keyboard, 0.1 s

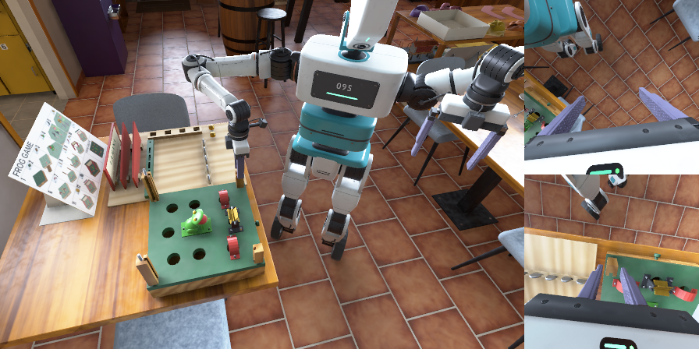R -67 776 751, -2 100 -1, 23 0 -97, 42. L 493 520 564, 0 100 0, 93 0 -36, 128. Base. Camera 939, 2 73 69, 100 -2 0

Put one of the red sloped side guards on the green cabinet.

R> r4
